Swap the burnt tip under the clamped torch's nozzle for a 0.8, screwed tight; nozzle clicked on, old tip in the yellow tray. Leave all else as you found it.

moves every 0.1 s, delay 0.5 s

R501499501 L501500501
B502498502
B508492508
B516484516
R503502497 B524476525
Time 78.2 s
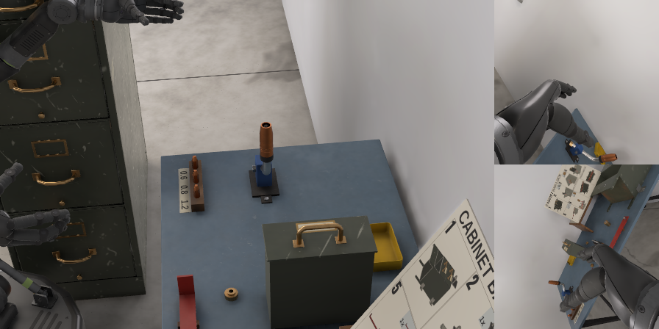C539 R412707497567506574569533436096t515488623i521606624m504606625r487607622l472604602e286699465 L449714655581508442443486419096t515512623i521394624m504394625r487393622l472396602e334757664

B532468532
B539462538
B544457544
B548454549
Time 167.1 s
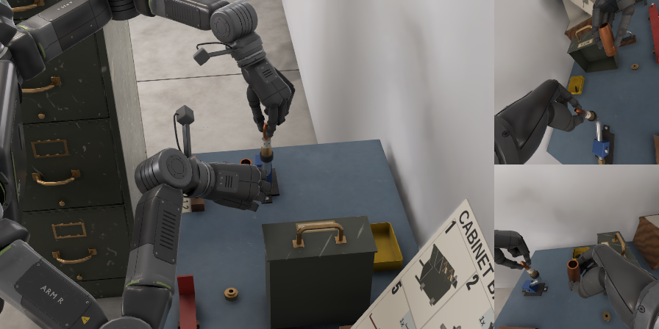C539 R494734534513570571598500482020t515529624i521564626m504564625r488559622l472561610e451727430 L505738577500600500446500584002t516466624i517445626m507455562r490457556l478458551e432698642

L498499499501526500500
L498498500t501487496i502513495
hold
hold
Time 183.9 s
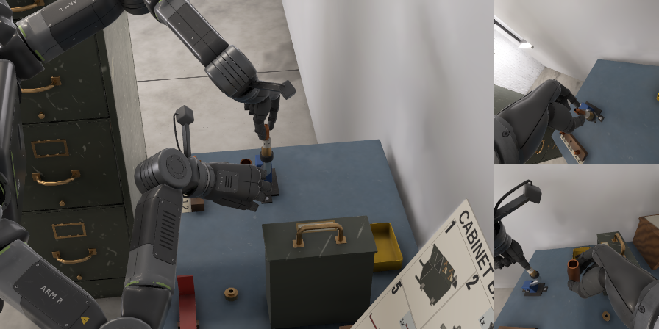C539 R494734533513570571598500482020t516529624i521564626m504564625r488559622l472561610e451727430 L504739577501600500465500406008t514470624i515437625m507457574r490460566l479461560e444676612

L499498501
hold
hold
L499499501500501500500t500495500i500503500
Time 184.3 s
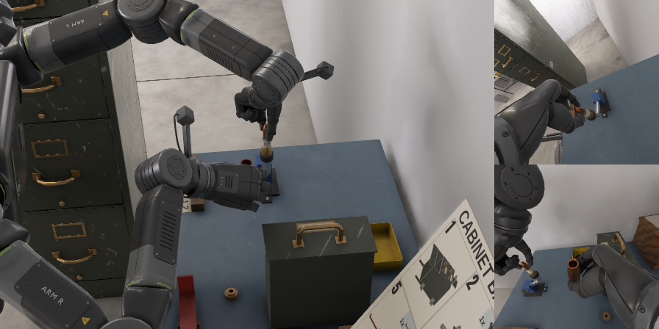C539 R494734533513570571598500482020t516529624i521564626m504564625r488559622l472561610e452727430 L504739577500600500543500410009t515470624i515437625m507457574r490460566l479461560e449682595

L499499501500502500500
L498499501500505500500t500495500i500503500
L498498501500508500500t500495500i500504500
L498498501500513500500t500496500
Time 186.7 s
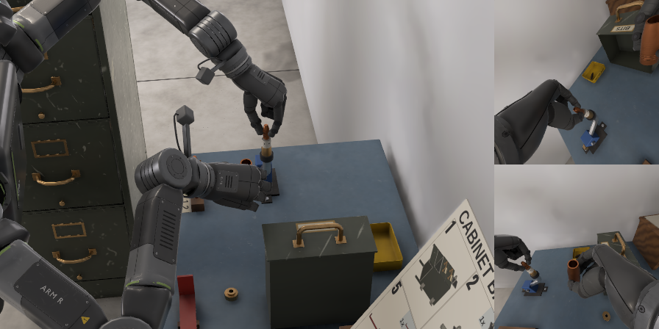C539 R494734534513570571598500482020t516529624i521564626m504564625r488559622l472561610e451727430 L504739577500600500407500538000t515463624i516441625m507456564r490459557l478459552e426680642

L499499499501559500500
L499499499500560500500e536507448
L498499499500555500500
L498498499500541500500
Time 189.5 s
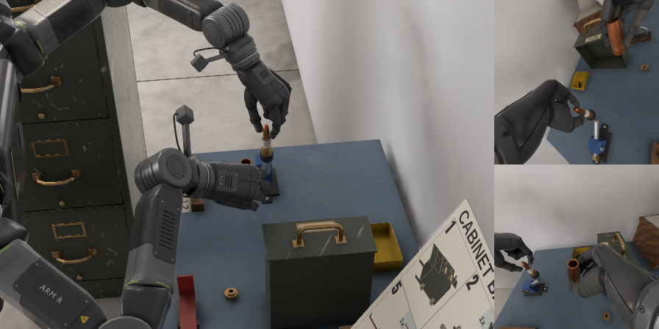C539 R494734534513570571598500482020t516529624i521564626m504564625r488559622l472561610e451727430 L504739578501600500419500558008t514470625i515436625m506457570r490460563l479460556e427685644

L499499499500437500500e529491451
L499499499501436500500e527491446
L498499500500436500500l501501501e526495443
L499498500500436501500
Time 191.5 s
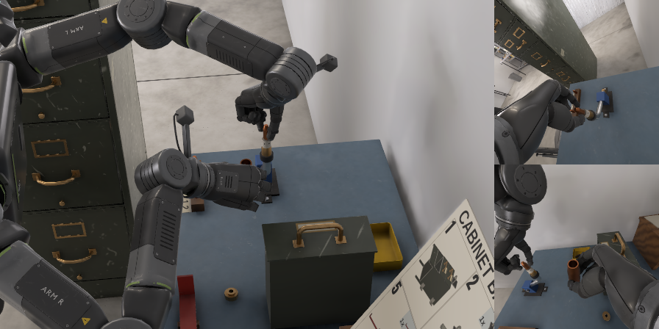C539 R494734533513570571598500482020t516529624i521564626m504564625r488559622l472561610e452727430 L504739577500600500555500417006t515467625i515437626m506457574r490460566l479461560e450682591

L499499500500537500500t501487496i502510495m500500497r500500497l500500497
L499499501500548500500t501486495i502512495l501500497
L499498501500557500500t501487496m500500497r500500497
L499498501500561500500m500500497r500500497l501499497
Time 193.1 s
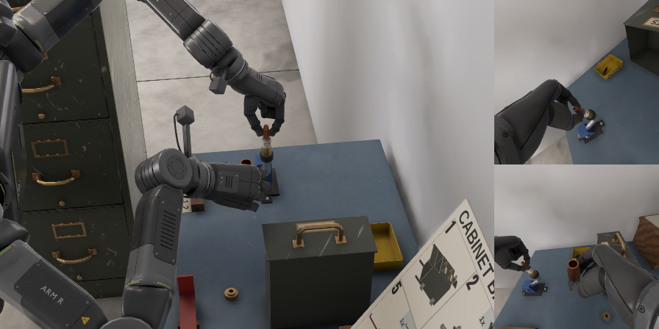C539 R494734534513570571598500482020t516529624i521564626m504564625r488559622l472561610e452727430 L504739577500600500400500508000t515463624i516441625m507456565r490459557l479460552e429675637

L499499500500548500500t502488496r500498499
L499499500501551500500
L499499499500556500500
L498499499500559499500e536511455
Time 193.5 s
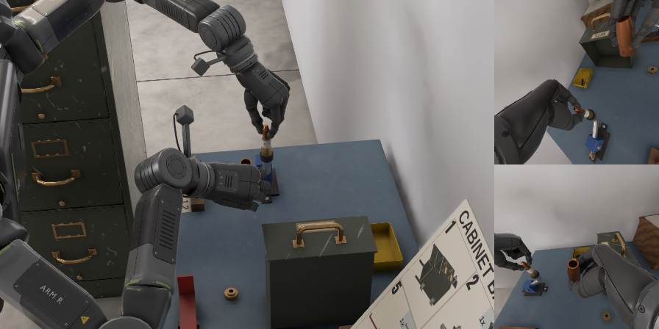C539 R494734534513570571598500482020t516529624i521564626m504564625r488559622l472561610e451727430 L504739577500600500421500561000t515463624i516441626m507455563r490459557l478459551e427683644

L498499499500559499500
L498499499501551499500
L498499499501532500500
L498499500501514500500
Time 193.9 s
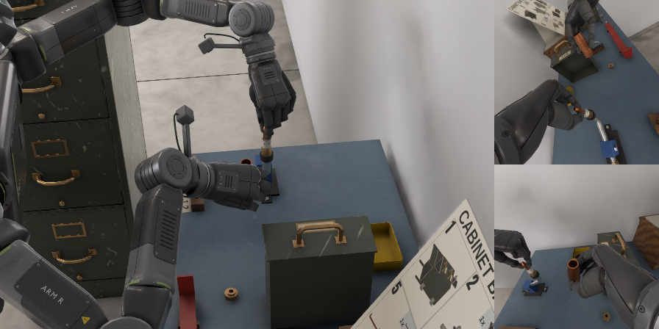C539 R494734534513570571598500482020t516529624i521564626m504564625r488559622l472561610e452727430 L504739578500600500473500596000t515463624i516441626m507455563r490457556l478458551e433697641

hold
L498499501501501500500
hold
L498499500
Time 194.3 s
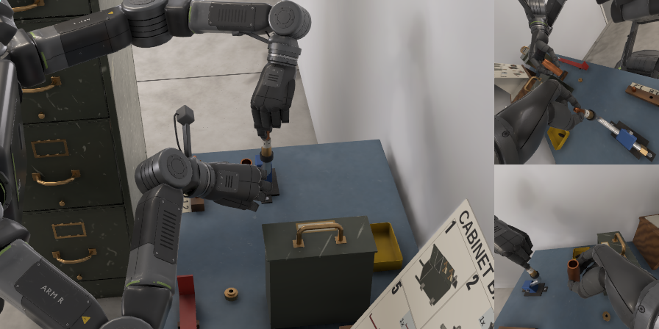C539 R494734534513570571598500482020t516529624i521564626m504564625r488559622l472561610e451727430 L504739577501600499543500590001t515464624i516442625m507455563r490457556l478458551e445700623

hold
L498499500501497500500t501493498i501505498
L498499500501493500500t500499500i500499500
L498499500501488499500t500501500
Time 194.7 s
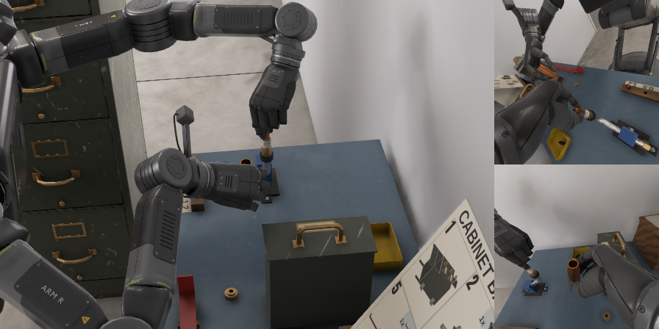C539 R494734534513570571598500482020t516529624i521564626m504564625r488559622l472561610e451727430 L504739577500600499549501587001t515464624i516443625m507455563r490457556l478458551e447700618

L499499501501484499500t501501500i500498500e491497519
L499499501501474499500t501501500i500498500
L499499501501461500500t500502500i499497500
L499499501500450500500t500504499i499496500
L499499501500444500500e468489541
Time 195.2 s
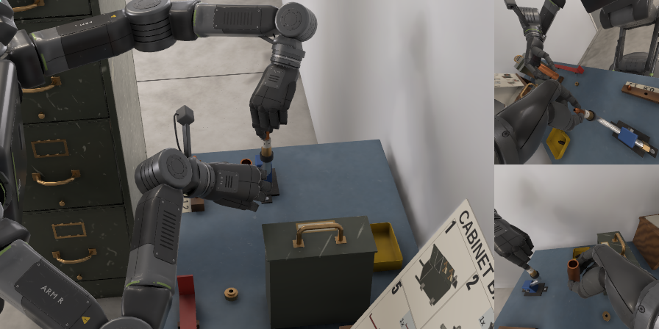C539 R494734534513570571598500482020t516529624i521564626m504564625r488559622l472561610e451727430 L504739577500600499546501589002t514466624i516442625m507455563r490457556l478458551e447700619

L499498501499443499500t501502500m500500502r500501502l500501501e467477535
L499498500499448499500m500502506r500502506l501502505
L498499499499452499500m500501504r500501504l500501504
Re500501500 L499499499500454499500t500499500m500501507r500503504l500501503e488470503
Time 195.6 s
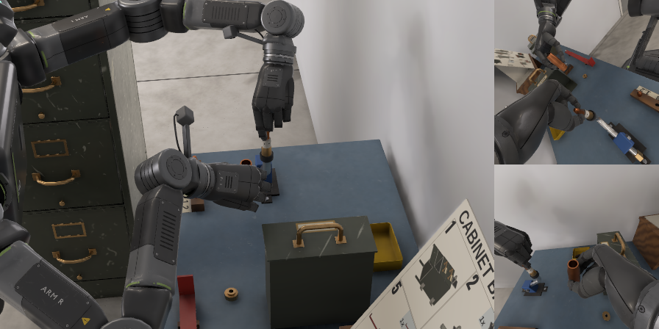C539 R494734534513570571598500482020t516529624i521564626m504564625r488559622l472561610e452727430 L504739577500600501507499600006t514468625i516439625m507455563r490457556l478458551e438699634

L499498499500455499500r500502504l500500502
L499498499499456500500m499500505
L499499499499454500500l501500502e506485488
L500499500500451500500m500500502r500500502e514494483
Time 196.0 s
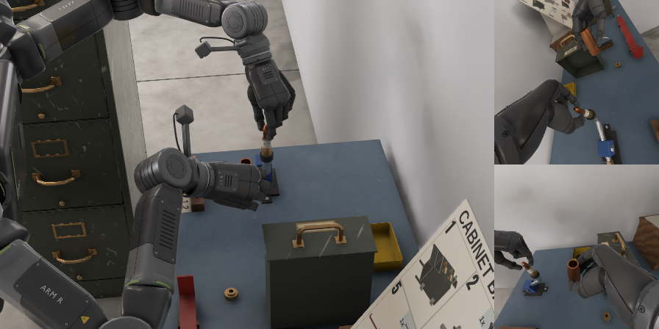C539 R494734534513570571598500482020t516529624i521564626m504564625r488559622l472561610e451727430 L504740578500600500440500580010t515471624i515436625m507456567r490458559l479460554e428690644

Rt502514496i499488496m500495498 L500498500500446500500l500500502
L500499500500442500500m500500501r500499501l500500502
L499498499500438500500r500499501e528486453
L499499499500436500500
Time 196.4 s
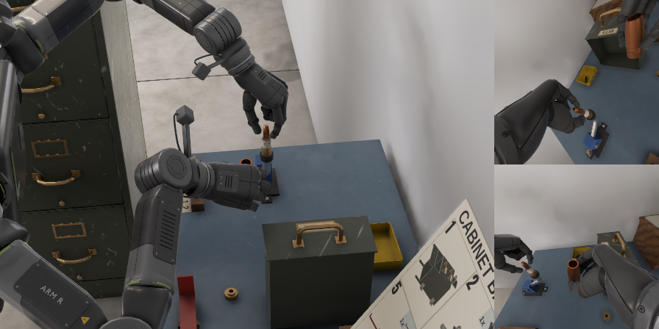C539 R494734534513570571598500482020t516529624i521564626m504564625r488559622l472561610e451727430 L504740577500600500408500540009t515470624i515436625m507457572r490461563l478460556e427682643

L499498500500435500500e527491443
L499499500500435500500
L498498500500437501500
L497500500500437501500e522518451
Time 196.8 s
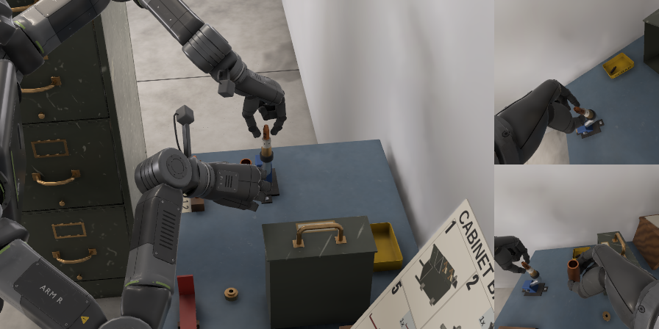C539 R494734534513570571598500482020t516529624i521564626m504564625r488559622l472561610e451727430 L504740578500600500404500473009t515470624i515436625m507457574r490460565l478460558e433679634

L498500500500438501500e517516453
L499499500500443500500e512513456
L498499500500454500500e507508463
L498498501500474500500
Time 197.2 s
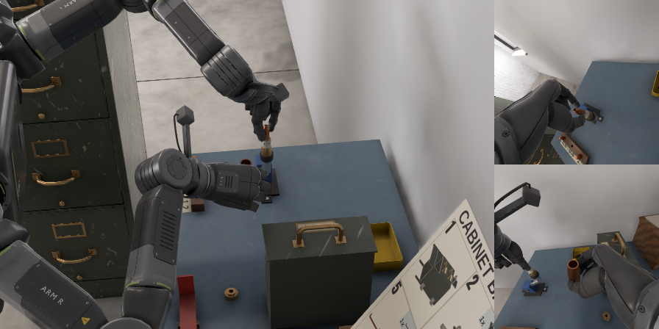C539 R494734534513570571598500482020t516529624i521564625m504563625r488559622l472561610e452727430 L505739577501600500456500410009t515470624i515436625m506457574r490460566l478460559e443676614

L499498501500491500500
hold
hold
L499499501500501500500t500499500i500501500
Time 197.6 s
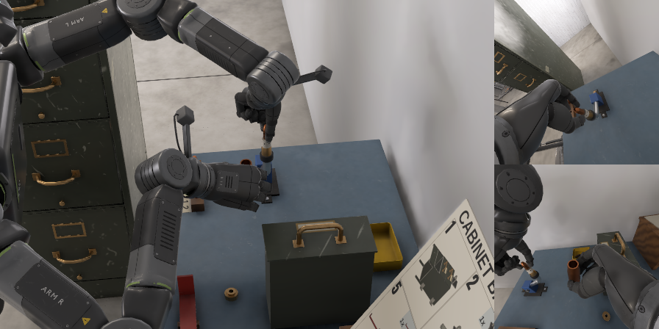C539 R494734533513570571598500482020t516529624i521564625m504563625r488559622l472561610e452727430 L504740577500600500535500406009t515470624i515436625m506457574r490460566l478460559e449681597

L499499501500503500500t500495500i500504500
L498499501500505500500
L498499501500507499500t500495500i501505500
L498499501500512499500t500496500i501505500
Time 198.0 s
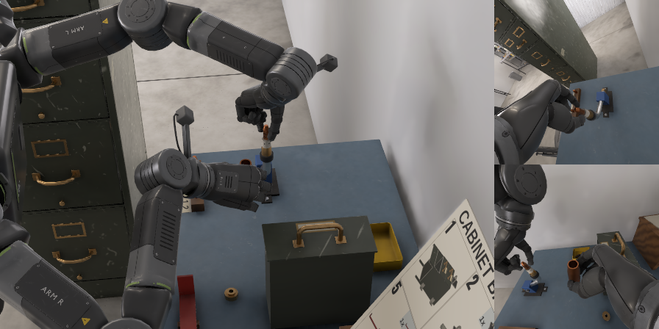C539 R494734533513570571598500482020t516529624i521564625m504563625r488559622l472561610e452727430 L504739577500600500556500417009t515470624i515436625m506457574r490460566l478460559e450682591

L499499501500519500500t500501500i501505500
L499499501500532500500t500496499i500504499
L499500501500544500500t501491497i501508497m500500497r500500497l501500498
L499499501500555500500t501486495i502512495
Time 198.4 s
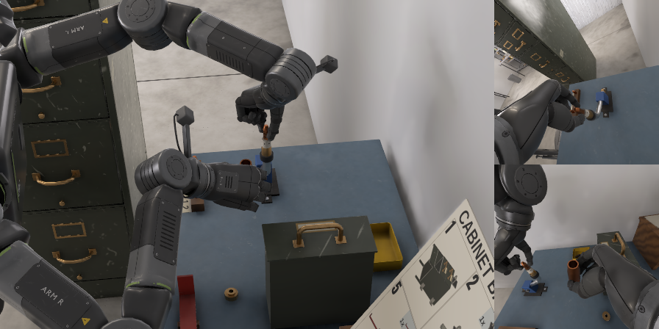C539 R494734533513570571598500482020t516529624i521564625m504563625r488559622l472561610e451727430 L504739577500600500553500415004t515467624i515439625m506457574r490460566l478460559e450682592

L499499501500560500500m500500497r500500497l501500497
Rt501515496 L499499501500562500500t501487496i502513496m500500497r500500497e478483545
L499499500500563500500m500500497r500500497l500500498
L498498500500563500500m500500497r500500497l500500498
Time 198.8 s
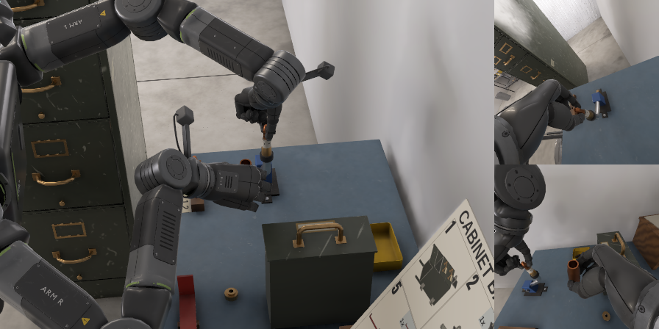C539 R494734533513570571598500482020t516529624i521564625m504563625r488559622l472561610e451727430 L504739577500600501531500405002t515466625i516441626m506457574r490460566l478460559e448678596

L498499500500562500500e474507553
L498499500500562500500i502513495m500500497r500500497l500499498
L498499500500561500500e476516543
L499499500500555500500
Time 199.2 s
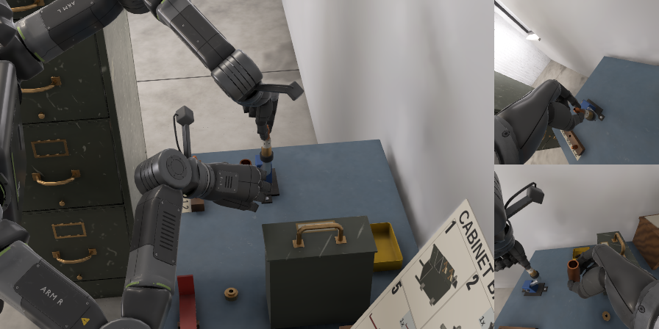C539 R494734534513570571598500482020t516529624i521564625m504563625r488559622l472561610e451727430 L504740577501600500447501415000t515464624i516442625m506456570r490460562l479460556e439670616

L499499500499548500500m500500497r500499498l500499498
L499499500499544501500
L499499500500543500500
L499499499500543500500m500499499r499498499e504536509
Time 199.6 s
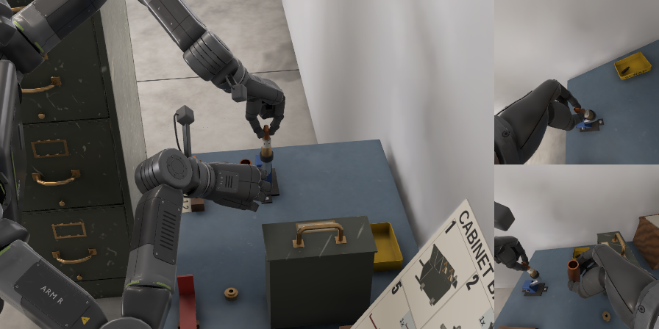C539 R494734534513570571598500482020t515529624i521564625m504563625r488559622l472561610e451727430 L504740577500600501402501482000t515464624i516442626m506456567r490460559l479460554e430674635

L499499500500544500500
L499499500500547500500
L498499500501550500500
L498499500500554500500
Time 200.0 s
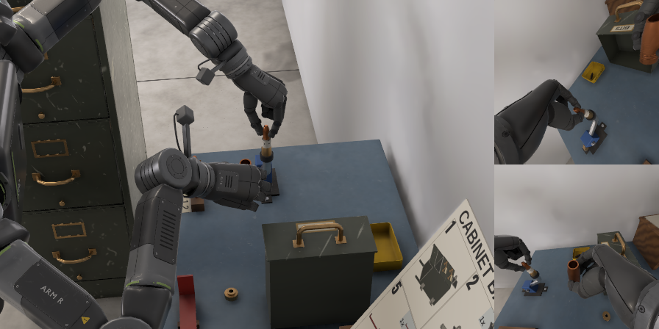C539 R494734534513570571598500482020t515529624i521564625m504563625r488559622l472561610e451727430 L504740577500600500408500538000t515464624i516442626m506456564r491459557l478459552e427680642

L499499500500558500500
L499499500500559500500e535507449
L498499500501555499500
L498499500501541499500
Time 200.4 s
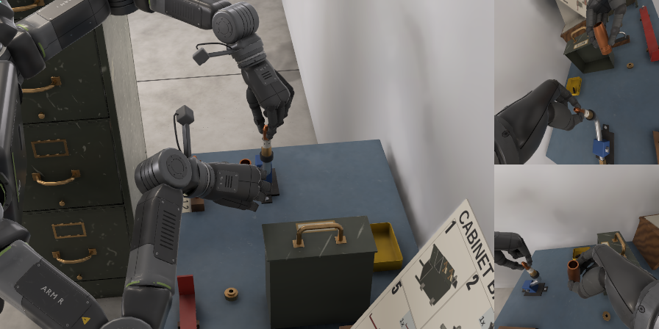C539 R494734534513570571598500482020t515529624i521564625m504563625r488559622l472561610e452728430 L504740577500600500444500583000t515464624i516442626m507455563r490458556l478458551e430693644

L498499500500521500500
hold
hold
hold
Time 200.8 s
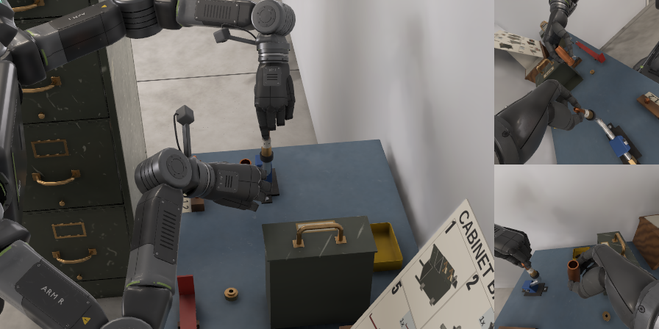C539 R494734534513570571598500482020t515529624i521564625m504563625r488559622l472561610e452727430 L504740577500600499514501599000t515464624i516442626m507455563r490458556l478458551e441700630

L498499500501496500500t501491497i501509497
L498499500501491500500t500497499i500503499
L498499500501485500500t500501500i500499500
L499499501501480499500i500498500
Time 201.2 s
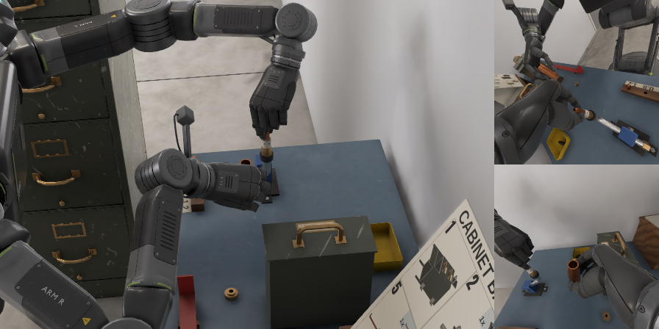C539 R494734534513570571598500482020t515529624i521564625m504563625r488559622l472561610e452727430 L504740577500600499549501587001t515465624i516443625m507455563r490458556l478458551e447700619

L499499501501468499500t501501500i500497500e482498533
L499499501500456499500t501502500i500497500
L498499501500446500500t501504500i499496500e466491546
L499499501499443499500e468482538
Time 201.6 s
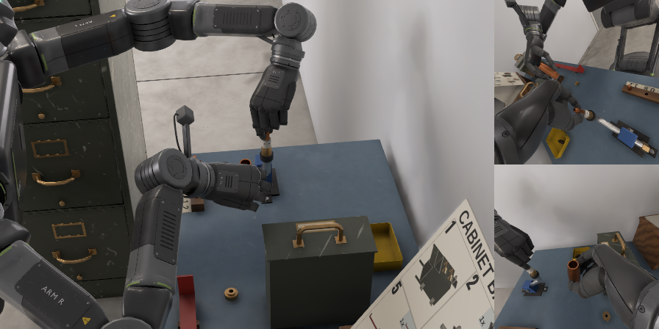C539 R494734534513570571598500482020t515529624i521564625m504563625r488559622l472561610e452727430 L504740577500600499545501589002t514466624i516443625m507455563r490458556l478458551e446700620

L499498500499445499500t500502500m500500502r500501502l500501501
L499498500499449499500i500499500m500503504r500501504l501503503e477472518
L499499500499453500500m500501507r500503505l501502505
L499498500499456500500m500500504r500501506l500501503
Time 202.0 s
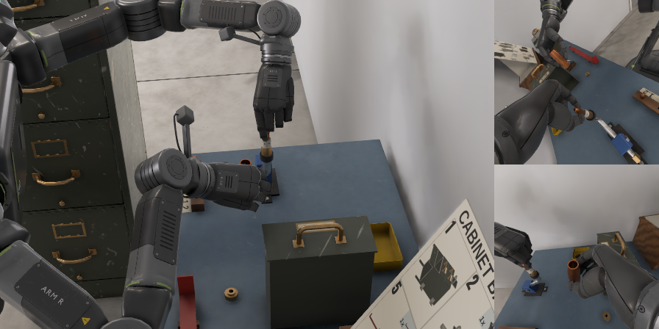C539 R494734534513570571598500482020t515529624i521564625m504563625r488559622l472561610e451727430 L504740577500600501507499600005t514468625i516440625m507455563r490458556l478458551e440699632

L499498499499457500500m500500503l500500502
L499498499500456500500m500500502r500499503l500500502
L499499499500452500500r500500502e510488485
L500499500500448499500m500500502r500500502
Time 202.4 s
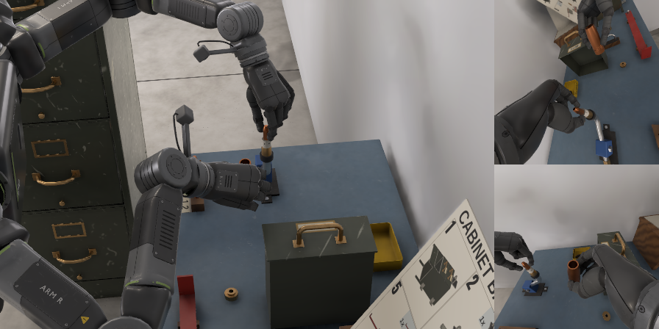C539 R494734534513570571598500482020t515529624i521564625m504563625r488559622l472561610e451727430 L504740577500600501440500580009t515471625i515437625m507456565r490459558l478460552e429691644

L500499500500443499500m500500502l501500502
L500498500500440500500m500500502r500500501
L499498499500437500500m500500502e529490451
L499499499500436500500l500500501e527490446
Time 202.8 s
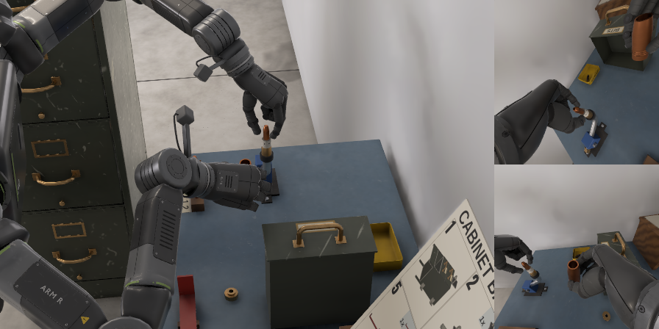C539 R494734534513570571598500482020t515529624i521564625m504563625r488559622l472561610e451727430 L504740577500600500406500534009t515471625i515436625m507457570r490460564l478461556e427681643

L499499500500436500500m499499502
L499498500500436501500e525505445
L498499500500436501500
L498500500500436501500e518516451
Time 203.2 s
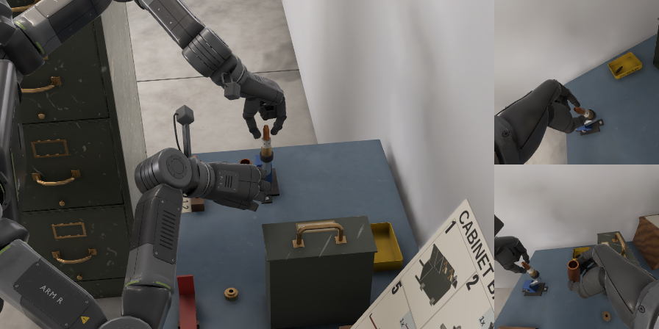C539 R494734534513570571598500482020t515529624i521564625m504563625r488559622l472561610e451727430 L504740578500600500407500463009t515471625i515436625m507457572r490460566l479461559e434678632

L497501500500440500500e515515455
L498499500500446500500e510512458
L498498500500464500500e505506470
L499498501499483500500
